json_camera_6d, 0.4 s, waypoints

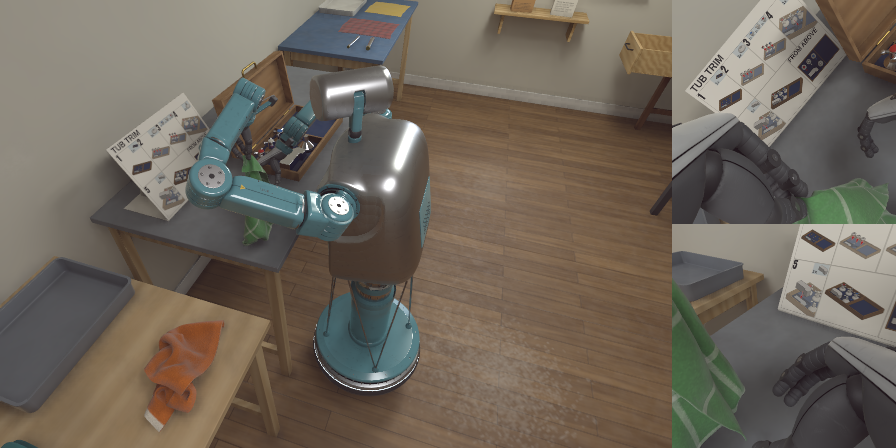R -242 -133 1442, 1 99 11, -98 0 17, 45, tips 15 17 124, 24 77 125, 7 77 125. L -274 -206 1225, 17 77 61, 87 17 -47, 0, tips 14 -34 124, 24 -45 124, 6 -48 126. Base. Camera 1824, 1 -72 -69
{"right": {"position": [-0.242, -0.133, 1.442], "rotation": [-0.173, 0.110, -0.979, -0.985, -0.005, 0.174], "gripper": 0.045, "thumb": [0.015, 0.017, 0.124], "index": [0.024, 0.077, 0.125], "middle": [0.007, 0.077, 0.125]}, "left": {"position": [-0.274, -0.206, 1.225], "rotation": [0.467, -0.608, 0.642, 0.867, 0.174, -0.466], "gripper": 0.000, "thumb": [0.014, -0.034, 0.124], "index": [0.024, -0.045, 0.124], "middle": [0.006, -0.048, 0.126]}, "base": [0.000, 0.000, 0.000]}

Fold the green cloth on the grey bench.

{"right": {"position": [-0.243, -0.101, 1.448], "rotation": [-0.313, 0.000, -0.950, -0.949, -0.039, 0.313], "gripper": 0.045, "thumb": [0.015, 0.016, 0.124], "index": [0.024, 0.077, 0.125], "middle": [0.007, 0.077, 0.125]}, "left": {"position": [-0.274, -0.207, 1.225], "rotation": [0.468, -0.607, 0.642, 0.867, 0.174, -0.467], "gripper": 0.000, "thumb": [0.017, -0.047, 0.120], "index": [0.022, -0.042, 0.123], "middle": [0.005, -0.041, 0.122]}, "base": [0.000, 0.000, 0.000]}
